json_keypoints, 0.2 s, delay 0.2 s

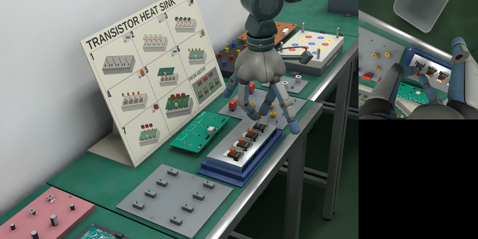R 408 191 80, 0 0 -100, 25 97 0, 8, tips 0 -14 157, 107 0 151, 0 13 157, -108 0 150. Camera -91 1048 659, 56 -65 -51, -78 -62 -6
{"arm": {"points": [407.9, 191.4, 199.8, 404.8, 177.7, 79.9, 411.8, 204.3, 79.8], "thumb": [0.0, -13.5, 157.2], "index": [107.2, 0.0, 150.7], "middle": [0.0, 13.0, 157.1], "ring": [-108.1, 0.0, 150.5]}}

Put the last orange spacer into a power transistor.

{"arm": {"points": [407.8, 191.6, 186.2, 405.8, 181.6, 66.2, 410.8, 201.0, 66.2], "thumb": [0.0, -10.4, 155.6], "index": [106.9, 0.0, 150.9], "middle": [0.0, 7.6, 154.6], "ring": [-107.7, 0.0, 150.7]}}
